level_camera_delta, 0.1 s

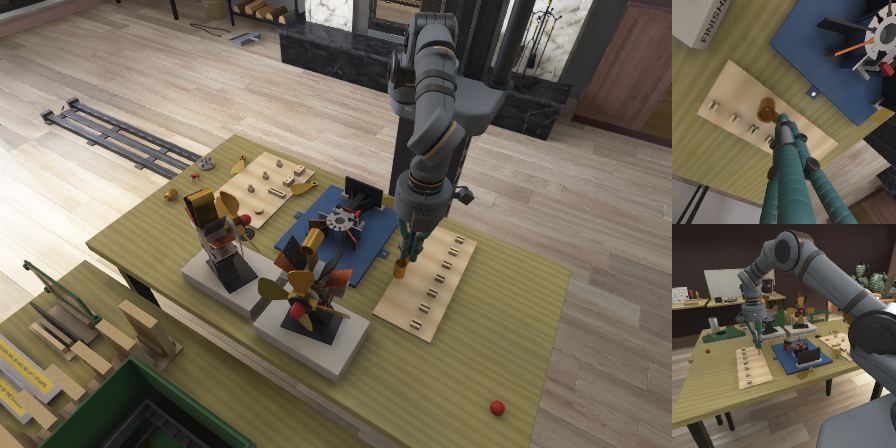R 165 668 543, 0 100 -1, -78 0 63, 7. Base. Camera 745, 1 73 69, 100 -1 0

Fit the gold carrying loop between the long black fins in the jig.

R455487517500497500493 B500500500
